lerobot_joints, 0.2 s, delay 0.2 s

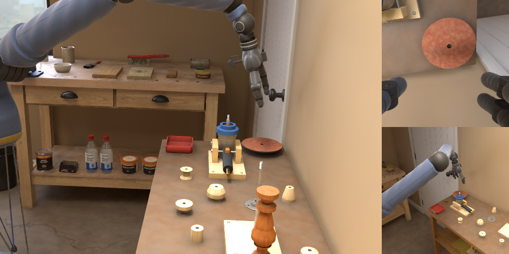R joints -11 123 -4 83 -65 20 69, 651 -922 1083, 20 -23 -95, 90 44 8, 95, tips 0 -62 177, 15 56 178, -15 55 178. Torso joints 579. Base. Camera -795 -1696 1504, 76 57 -32, 61 -79 4
{"j1.pos": -10.9, "j2.pos": 122.6, "j3.pos": -4.0, "j4.pos": 82.7, "j5.pos": -65.0, "j6.pos": 19.6, "j7.pos": 69.0, "grip.pos": 62, "thumb_x.pos": 0.0, "thumb_y.pos": -62.3, "thumb_z.pos": 177.0, "index_x.pos": 15.2, "index_y.pos": 55.6, "index_z.pos": 178.1, "middle_x.pos": -15.2, "middle_y.pos": 54.5, "middle_z.pos": 177.9, "t1.pos": 578.7, "forward.pos": 0.0, "left.pos": 0.0, "turn_left.pos": 0.0}

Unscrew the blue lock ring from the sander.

{"j1.pos": 2.6, "j2.pos": 124.0, "j3.pos": -14.4, "j4.pos": 94.5, "j5.pos": -61.0, "j6.pos": 10.8, "j7.pos": 90.5, "grip.pos": 54, "thumb_x.pos": 0.0, "thumb_y.pos": -51.5, "thumb_z.pos": 176.9, "index_x.pos": 15.2, "index_y.pos": 47.9, "index_z.pos": 178.1, "middle_x.pos": -15.2, "middle_y.pos": 48.3, "middle_z.pos": 177.9, "t1.pos": 578.7, "forward.pos": -0.1, "left.pos": 0.0, "turn_left.pos": 0.0}
